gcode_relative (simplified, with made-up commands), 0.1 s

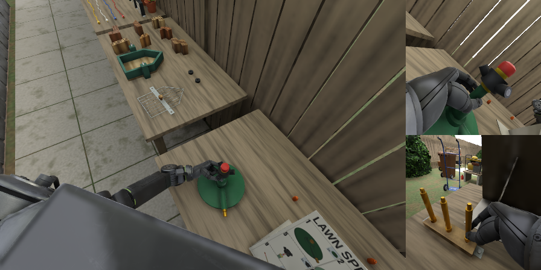R 142 -561 74, -30 -46 -84, -84 55 -1, 0, tips 12 30 104, 13 48 106, 5 37 59, -8 34 52, -17 33 47. L 390 39 99, -19 -98 -4, -98 19 -1, 16, tips 13 -25 104, 20 -54 105, 6 -54 105, -9 -35 47, -18 -35 43. Base. Camera 120 21 770, 52 19 -83, 33 -94 0

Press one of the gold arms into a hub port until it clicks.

T1 G91 G1 X7.7 Y5.1 Z4.4 A-0.4 B-1.8 C-1.4 S0.0
T1 M100 (middle) 0.0 0.1 -1.5
T1 M100 (ring) 0.9 -0.1 -0.9
T1 M100 (little) -0.5 0.0 -1.1
T2 G91 G1 X0.0 Y0.0 Z0.0 A0.0 B0.0 C0.0 S1.1
